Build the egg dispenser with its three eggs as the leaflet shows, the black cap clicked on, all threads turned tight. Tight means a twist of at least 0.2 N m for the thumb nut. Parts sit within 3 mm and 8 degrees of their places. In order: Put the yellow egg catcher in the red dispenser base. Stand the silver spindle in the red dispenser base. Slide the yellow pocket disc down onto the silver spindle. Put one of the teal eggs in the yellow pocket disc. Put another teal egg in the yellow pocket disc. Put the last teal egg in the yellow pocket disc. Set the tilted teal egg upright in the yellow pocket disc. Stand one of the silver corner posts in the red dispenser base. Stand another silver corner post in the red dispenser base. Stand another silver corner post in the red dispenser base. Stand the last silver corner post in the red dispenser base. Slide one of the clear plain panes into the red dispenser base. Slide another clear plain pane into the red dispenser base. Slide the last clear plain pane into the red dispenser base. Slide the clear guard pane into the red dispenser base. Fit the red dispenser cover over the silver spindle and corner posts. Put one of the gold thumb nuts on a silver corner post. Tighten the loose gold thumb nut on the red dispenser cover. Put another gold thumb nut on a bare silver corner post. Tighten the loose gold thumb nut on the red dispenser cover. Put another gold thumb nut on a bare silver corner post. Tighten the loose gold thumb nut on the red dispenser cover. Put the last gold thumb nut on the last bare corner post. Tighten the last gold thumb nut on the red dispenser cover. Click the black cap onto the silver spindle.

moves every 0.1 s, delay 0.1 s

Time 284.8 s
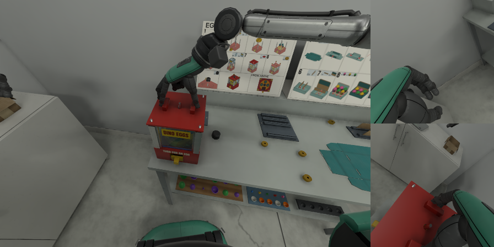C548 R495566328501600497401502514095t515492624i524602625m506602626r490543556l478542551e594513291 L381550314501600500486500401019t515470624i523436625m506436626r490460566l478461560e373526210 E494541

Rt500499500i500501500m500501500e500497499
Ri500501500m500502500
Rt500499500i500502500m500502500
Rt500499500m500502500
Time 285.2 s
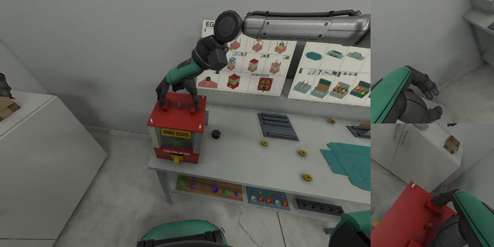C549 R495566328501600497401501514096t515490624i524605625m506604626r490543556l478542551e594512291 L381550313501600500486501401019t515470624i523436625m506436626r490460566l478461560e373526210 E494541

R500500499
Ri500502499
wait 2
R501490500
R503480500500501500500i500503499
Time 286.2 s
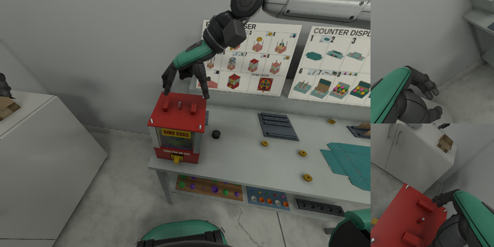C549 R502555329501600498402501522096t515488623i524606624m506606626r490542557l478542553e599510287 L381550314501600500486500401019t515470624i523436625m506436626r490460566l478461560e373526210 E494541

R555497506500516500500r500499507l501498505
R556498506500516500500
R555498507500516499500
R555498507500516499500r500500502l500500502e523513468
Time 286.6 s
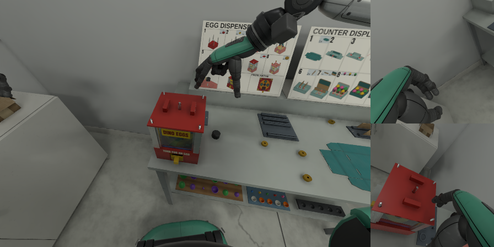C548 R522554331499600498409500541096t515488623i524606624m506606626r490541564l479539558e613514274 L381550314501600500486500401019t515470624i523436625m506436626r490460566l478461560e373526210 E494541

R555498507500516499500e520512468
R555498506500516499500
R555498506499516499500
R556498507500516499500
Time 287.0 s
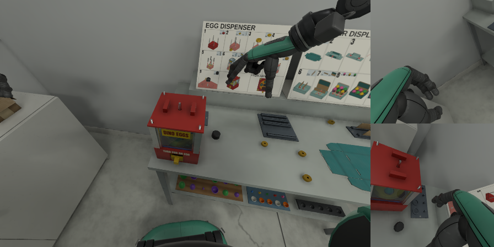C548 R546554335500600498421501562096t515488623i524606624m506606626r490541566l478539560e622520261 L381550314501600500486500401019t515470624i523436625m506436626r490460566l478461560e373526210 E494541

R556498508500516499500
R556498507500516499500
R555497507500516499500
R554498507500516499500
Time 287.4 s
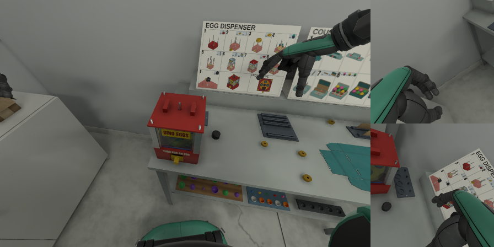C548 R573553338500600498440501580096t515488623i524606624m506606626r490541566l478539560e626527251 L381550314501600500486500401019t515470624i523436625m506436626r490460566l478461560e373526210 E494541

R551498506500515499500
R546498505500513499500
R534498504500510499500
R523499503500507499500
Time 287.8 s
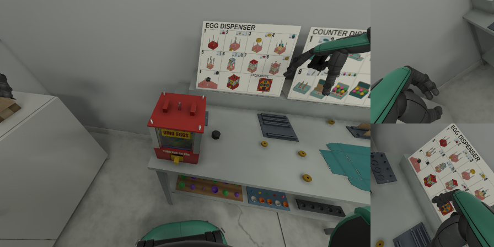C548 R593552341500600499458501591096t515488623i524606624m506606626r490541566l478539560e628531245 L381550314501600500486500401019t515470624i523436625m506436626r490460566l478461560e373526210 E494541

R511499502
R503499501500501500500
hold
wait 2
B499496500
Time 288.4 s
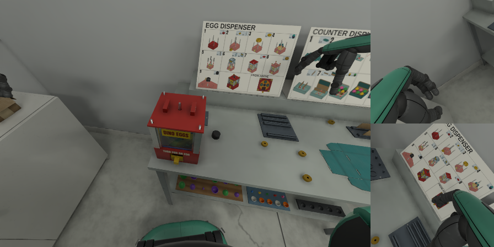C548 R598552342500600498463501593096t515488623i524606624m506606626r490541566l478539560e628531244 L381550314501600500486500401019t515470624i523436625m506436626r490460566l478461560e373526210 E494541

B497488500
B494480500
B492472499
B491465499
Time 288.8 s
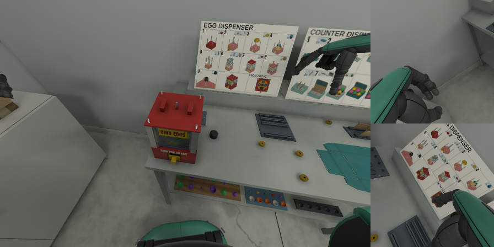C548 R598552342500600498462502593096t515488623i524606624m506606626r490541566l478539560e629531244 L381551314502600500486500401019t515470624i523436625m506436626r490460566l478461560e374526210 E494541

B490460499
B488456499
B487452499
B487450499
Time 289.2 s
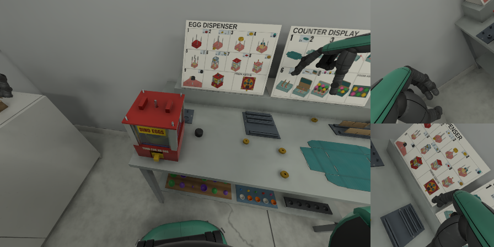C548 R598552342500600498462502593096t515488623i524606624m506606626r490541566l478539560e628531244 L381550314501600500486500401019t515470624i523436625m506436626r490460566l478461560e373526210 E494541

R502500499 B487450499
B487452499
B488455499
B489459499
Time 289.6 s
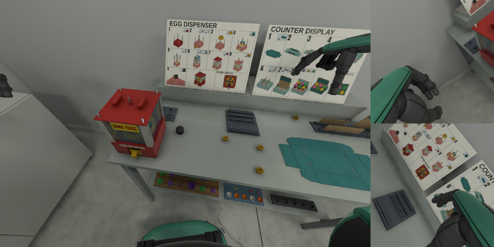C548 R597552342500600498462501593096t515488623i524606624m506606626r490541566l478539560e627531244 L381550314501600500486500401019t515470624i523436625m506436626r490460566l478461560e373526210 E494541

B491465500
B493472500
B495479499
B497488499
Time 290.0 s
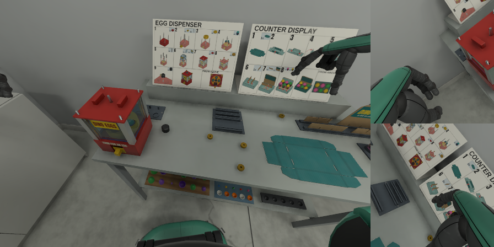C548 R597552342500600499462501593096t515488623i524606624m506606626r490541566l478539560e627531244 L380550314501600500486500401019t515470624i523436625m506436626r490460566l478461560e372526210 E494541

hold
hold
hold
hold
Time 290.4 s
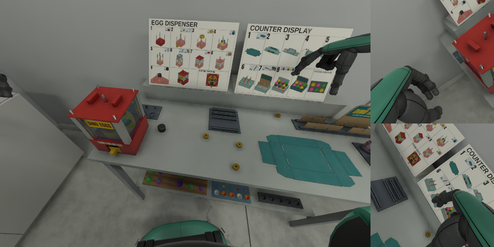C548 R598552342500600498462501593096t515488623i524606624m506606626r490541566l478539560e628531244 L381550314501600500486500401019t515470624i523436625m506436626r490460566l478461560e373526210 E494541

hold
hold
hold
hold
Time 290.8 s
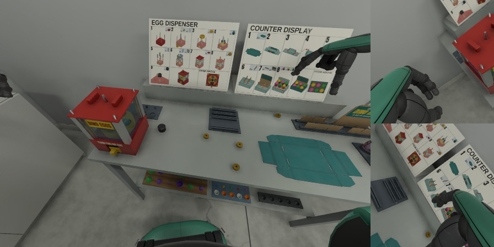C548 R598552342500600498462501593096t515488623i524606624m506606626r490541566l478539560e628531244 L381550314501600500486500401019t515470624i523436625m506436626r490460566l478461560e373526210 E494541

E505499
E526494
E558487
E588480
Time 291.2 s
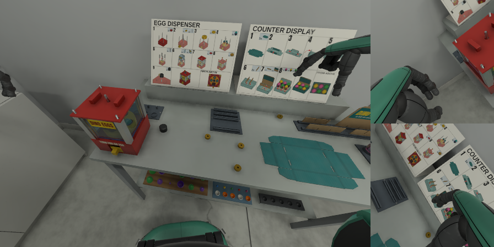C548 R601552339500600498465501594096t515488623i524606624m506606626r490541566l478539560e628531241 L383550317501600500484500401019t515470624i523436625m506436626r490460566l478461560e373526213 E495541

E602477
E595478
E568484
hold
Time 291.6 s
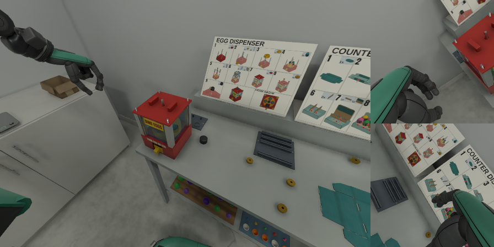C543 R635554293499600499502501600096t515488623i524606624m506606626r490541566l478539560e624533191 L425552353501600500448500415019t515470624i523436625m506436626r490460566l478461560e377528260 E517536

hold
hold
hold
hold
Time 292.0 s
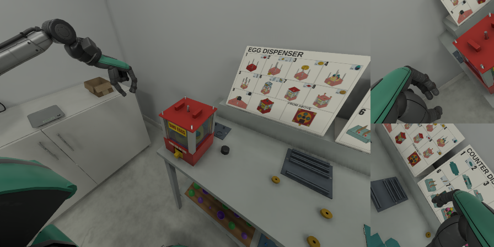C541 R642555275499600499515501599096t515488623i524606624m506606626r490541566l478539560e619534175 L441553361501600500438500422019t515470624i523436625m506436626r490460566l478461560e382529276 E525534

hold
L504493498t500501500i500499500m500499500
L511488495t500507500i500494500m500493500
L526493489t500510500i500490500m500490500
L540502484
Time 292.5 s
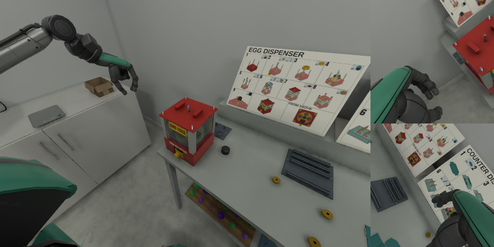C541 R643555274499600499515501599096t515488623i524606624m506606626r490541566l478539560e619534175 L444551360501600500438501422022t515472624i523434625m506434626r490460566l478461560e383529277 E525534

L549507481
L552508479
L553508478
L552508478
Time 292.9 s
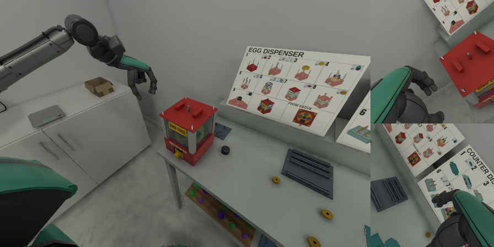C541 R643555274499600499515501599096t515488623i524606624m506606626r490541566l478539560e619534175 L463553353501600500438500422039t515480624i523426625m506426626r490460566l478461560e386533284 E525534

L553508478
L553508479
L553509479e534513532
L553509478
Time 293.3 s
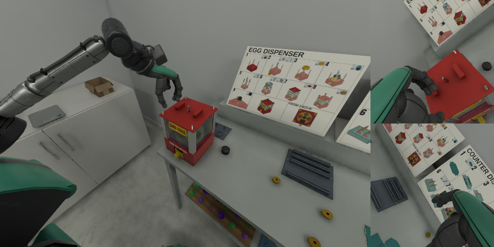C541 R643555274499600499515501599096t515488623i524606624m506606626r490541566l478539560e619534175 L485556344501600500438500422039t515480624i523426625m506426626r490460566l478461560e396540297 E525534

L553508478
L552508478
L552508478
L552508478500499500500
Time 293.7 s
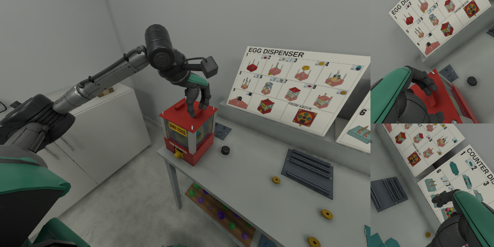C541 R643555274499600499515501599096t515488623i524606624m506606626r490541566l478539560e619534175 L508560336501600500438500422039t515480624i523426625m506426626r490460566l478461560e414545310 E525534

L552508478e552503517
L552508478e552501512
L552509478e552501508
L552508478
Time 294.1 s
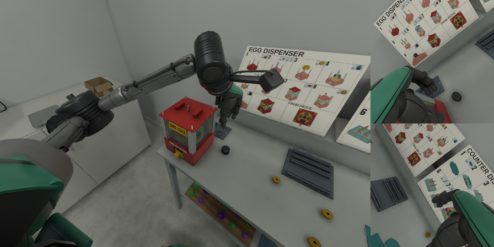C541 R643555274499600499515502599096t515488623i524606624m506606626r490541566l478539560e619534175 L530564327500600499439500421039t515480624i523426625m506426626r490460566l478461560e436547317 E525534

L552509479
L552508479
L552509478
L551511479
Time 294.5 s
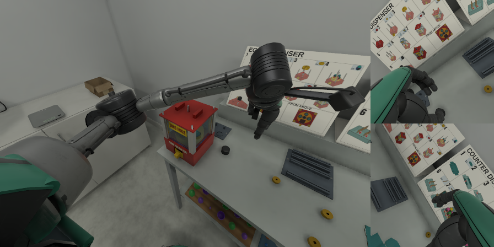C541 R643555274499600499515501599096t515488623i524606624m506606626r490541566l478539560e619534175 L553568318500600499438499421039t515480624i523426625m506426626r490460566l478461560e459547318 E525534

L544518482e540500488
L536525485
L525530490501500499500
L516533494
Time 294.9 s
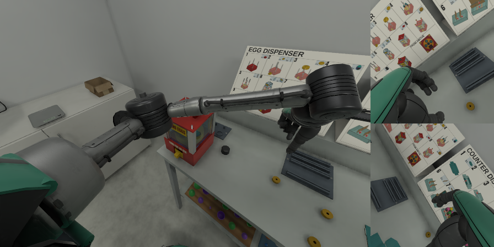C541 R642555274499600499515501599096t515488623i524606624m506606626r490541566l478539560e618534175 L572575311500600500438500421039t515480624i523426625m506426626r490460566l478461560e476548313 E525534

L508535497
L503537499
L501537500
L500537501e496514497
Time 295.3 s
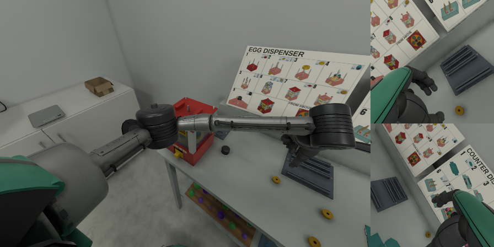C541 R643555274499600499515501599096t515488623i524606624m506606626r490541566l478539560e619534175 L577590309500600500438500421039t515480624i523426625m506426626r490460566l478461560e479554310 E525534

L499537500e496513497
L499536500e496513496
L499530500
L500521500
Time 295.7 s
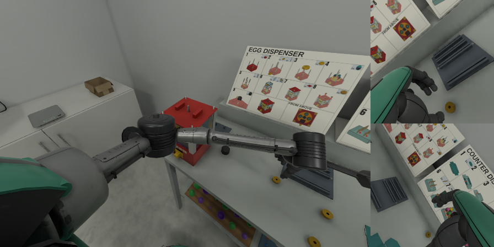C541 R643555274499600499515501599096t515488623i524606624m506606626r490541566l478539560e619534175 L577606309500600500439500421039t515480624i523426625m506426626r490460566l478461560e478560308 E525534

L500511500
L500504500
hold
hold
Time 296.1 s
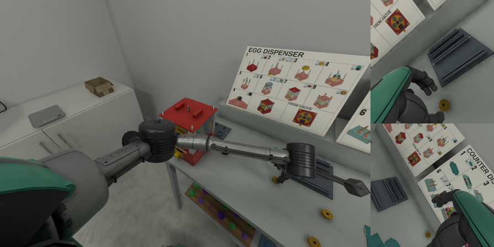C541 R643555274499600499515501599096t515488623i524606624m506606626r490541566l478539560e618534175 L577612309500600500439500421039t515480624i523426625m506426626r490460566l478461560e478563307 E525534

L500504500
L500511499
L500516499
L500517499
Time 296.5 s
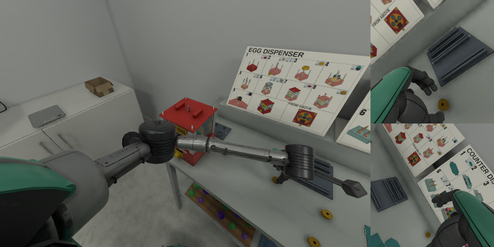C541 R643555274499600499515501599096t515488623i524606624m506606626r490541566l478539560e619534175 L577614309500600500439500421039t515480624i523426625m506426626r490460566l478461560e478564307 E525534

L500514499
L500510499
L500506499
hold
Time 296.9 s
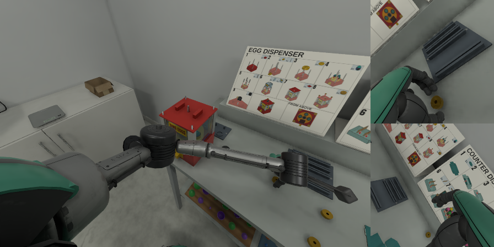C541 R643555274499600499515501599096t515488623i524606624m506606626r490541566l478539560e619534175 L577620309500600500439500421039t515480624i523426625m506426626r490460566l478461560e478567306 E525534

hold
L500499500t500496500i500503500m500504500
Lt500494500i500505500m500506500
Li500505500m500506500
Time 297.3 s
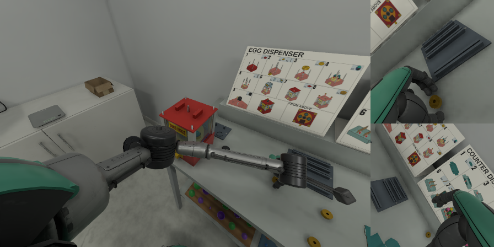C541 R643555274499600499515501599096t515488623i524606624m506606626r490541566l478539560e619534175 L577621309501600500439500421035t515478624i523427625m506428626r490460566l478461560e478567305 E525534

Lt500496500i500505500m500506500
Lt500496500i500505500m500506500
Li500505500m500506500
Lt500496500i500505500m500506499
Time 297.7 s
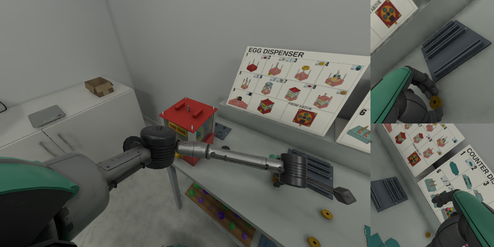C541 R643555274499600499515501599096t515488623i524606624m506606626r490541566l478539560e619534175 L577621309501600500439500421023t515473624i523434626m506435626r490460566l478461560e478567305 E525534

Lt500501500i500505500m500501499
Li500506500
Lt500497499i500501499m500502499
Lt501485497i499504498m500507498r500500499l500500498
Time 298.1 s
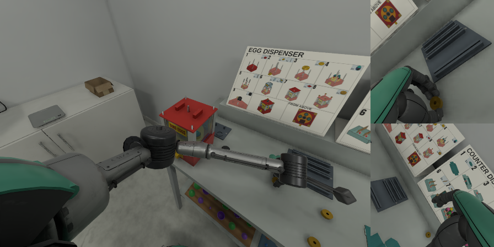C541 R643555274499600499515501599096t515488623i524606624m506606626r490541566l478539560e619534175 L577621309501600500439500421021t515474625i524439626m506437625r490460566l478461560e478567306 E525534

Lt502477493i499507497m499511496r500500497l501500497
Li499509497
Lt501479493i498510497m499511495r500500497l501499497
Lm500512495r500500497
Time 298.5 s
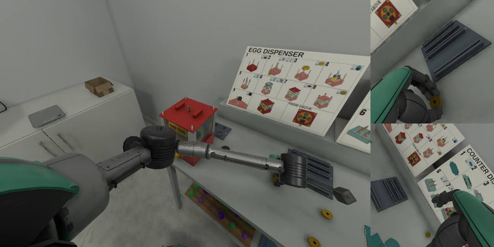C541 R643555274499600499515501599096t515488623i524606624m506606626r490541566l478539560e619534175 L577621309501600500439500421017t516470624i524438625m505438625r490460563l479461557e478567306 E525534

Li498511496l500500498
Lt501479493r500500497l500500498
L500498500t501478492m500512495l500500498
L500489500t501477492r500499497l500499498
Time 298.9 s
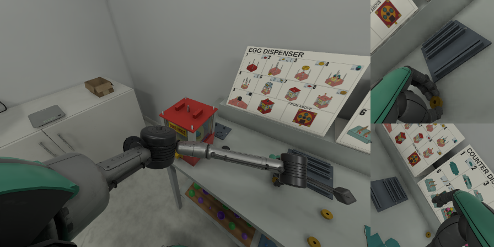C541 R643555274499600499515501599096t515488623i524606624m506606626r490541566l478539560e619534175 L577621309501600500439500421017t516471624i524439625m506438625r490460560l479460554e478567305 E525534

L500478500i498511496m500513494l500499498e501489505
L500464500t501476491l500499498e502483507
L499453500500499500500t502475491i498512496r499499498e503481508
L498446501t502473490m499514494l500499499e503479508
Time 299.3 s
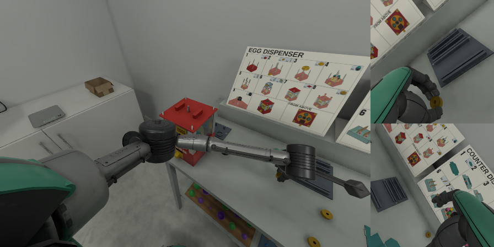C541 R643555274499600499515501599096t515488623i524606624m506606626r490541566l478539560e619534175 L577610309501600500439501421017t516471624i524439625m507438625r490459557l478459552e478563307 E525534

L495445504499497501500t502472489i498513495m498515493r500499499e502478508
L488447511500493501500r500498499e498478508
L479452518500489501500m499515493e492480509
L470461526500484500500e484484511
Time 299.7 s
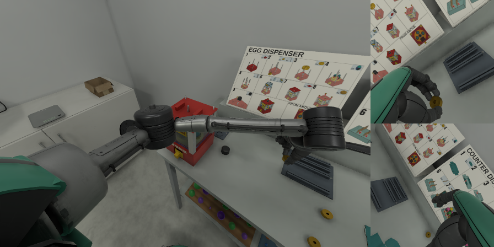C541 R643555274499600499515501599096t515488623i524606624m506606626r490541566l478539560e618534175 L574587312500600500445500417016t515470624i525439625m505438625r490457556l478458551e478554311 E525534

L463471532500480500500
L460478535499477500500
L459481536499477501500
L458483537500477501500e478490508
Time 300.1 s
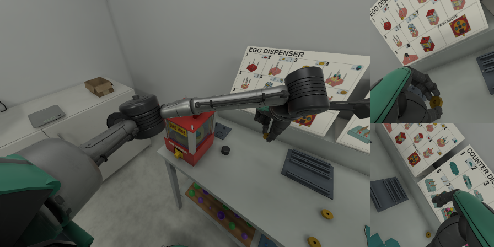C541 R643555274499600499515501599096t515488623i524606624m506606626r490541566l478539560e619534175 L558575325501600500471500404016t515470624i525439625m506438625r490457556l478458551e470549315 E525534

L458483537500477501500e475479509
L458483537500476501500e474468509
L458482537500476501500e474463507
L458482536500477501500e474463504
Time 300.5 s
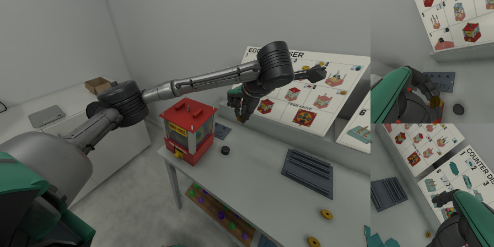C541 R643555274499600499515501599096t515488623i524606624m506606626r490541566l478539560e619534175 L540568340501600500505500400016t515470624i525439625m506438625r490457556l478458551e459541319 E525534

L458482536500477500500e476463501
L458482536500477500500e477464498
L458482536500477501500e481467496
L459481536500477501500e485467494
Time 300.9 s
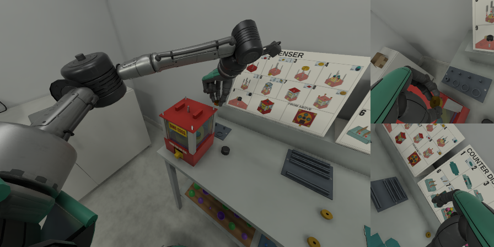C541 R643555274499600499515501599096t515488623i524606624m506606626r490541566l478539560e619534175 L522560355501600500538500407016t515470624i525439625m506438625r490457556l478458551e449526319 E525534

Re500502500 L459482536500477501500e489470493
L459481536501477500500e493474493
L461483534501478500500e496484495
L467489528500482501500t503473490e499492497
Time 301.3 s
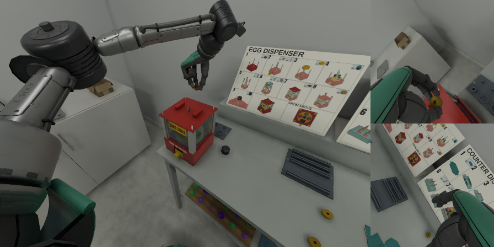C541 R643555274499600499515501599096t515488623i524606624m506606626r490541566l478539560e618534175 L505552369501600500566500425016t515470624i525439625m506438625r490457556l478458551e443513316 E525534

L474497522500486501500
L484508514500491501500
L492516507501495500500
L497520502
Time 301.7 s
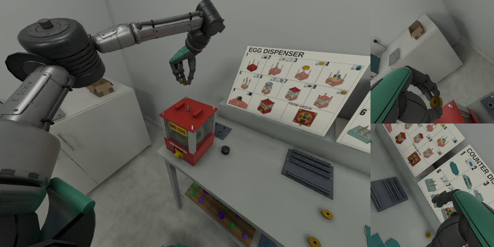C541 R643555274499600499515501599096t515488623i524606624m506606626r490541566l478539560e619534175 L495553378501600500579499439016t516470624i525439625m506438625r490457556l478458551e443512316 E525534

L499521500
L500519500
L500516500
L500509500
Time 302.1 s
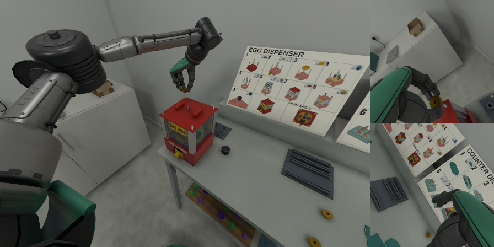C541 R643555274499600499515501599096t515488623i524606624m506606626r490541566l478539560e619534175 L494561378501600501579500439016t516470624i525439625m506438625r490457556l478458551e442516317 E525534

hold
L500500499
hold
L500500500499500500500
L500503501498500501500
L501507501497500502500
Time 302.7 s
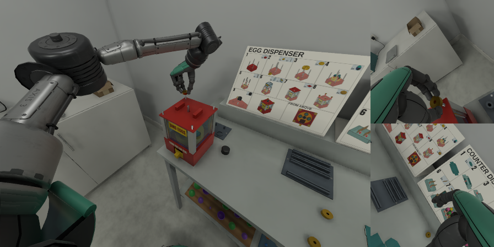C541 R643555274499600499515501599096t515488623i524606624m506606626r490541566l478539560e619534175 L494563378501600500579500439016t516470624i525439625m506438625r490457556l478458551e442517317 E525534

L501508500
L500507500
L500504499
hold
